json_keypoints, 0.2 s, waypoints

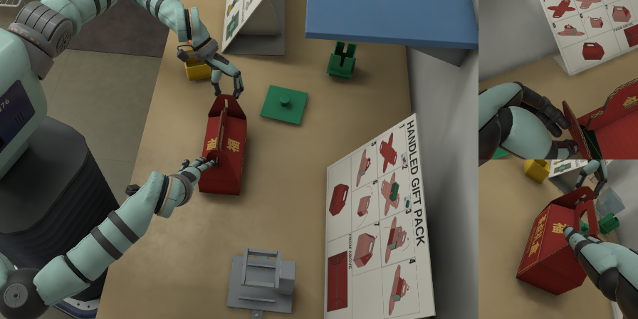R 486 114 120, 0 0 -100, 2 100 0, 24, tips 47 87 62, 22 120 81, 4 127 89. L 437 383 131, 18 -46 -87, -93 -36 0, 14, tips 13 -26 104, 17 -53 105, 3 -53 105. Base. Camera 820 -264 1090, -24 45 -86, 89 45 -2
{"right": {"points": [486.0, 113.6, 240.4, 485.6, 92.0, 120.4, 486.5, 135.6, 120.4], "thumb": [47.2, 87.4, 61.9], "index": [22.3, 120.5, 81.0], "middle": [3.8, 126.7, 88.6]}, "left": {"points": [415.8, 439.0, 235.0, 421.4, 377.2, 130.9, 453.0, 389.2, 131.0], "thumb": [12.5, -26.4, 104.2], "index": [17.1, -52.7, 105.1], "middle": [3.2, -52.8, 105.3]}, "base": [0.0, 0.0, 0.000]}

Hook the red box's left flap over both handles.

{"right": {"points": [486.1, 113.5, 240.4, 485.7, 91.8, 120.3, 486.6, 135.7, 120.4], "thumb": [46.5, 87.3, 62.2], "index": [22.4, 120.5, 81.0], "middle": [3.8, 129.0, 85.0]}, "left": {"points": [421.8, 423.4, 237.8, 427.4, 361.4, 133.8, 459.2, 373.5, 133.8], "thumb": [12.6, -27.0, 104.2], "index": [17.1, -52.8, 105.1], "middle": [3.3, -52.5, 105.4]}}
